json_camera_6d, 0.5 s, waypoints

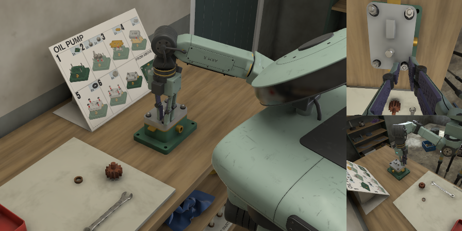R -27 1 1284, -1 82 57, 86 30 -41, 19. Base. Camera 848, 1 -82 -57
{"arm": {"position": [-0.027, 0.001, 1.284], "rotation": [0.512, -0.484, 0.710, 0.859, 0.301, -0.415], "gripper": 0.019}, "base": [0.000, 0.000, 0.000]}

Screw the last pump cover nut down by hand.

{"arm": {"position": [-0.027, 0.002, 1.284], "rotation": [-0.552, -0.479, 0.682, 0.834, -0.309, 0.458], "gripper": 0.019}, "base": [0.000, 0.000, 0.000]}
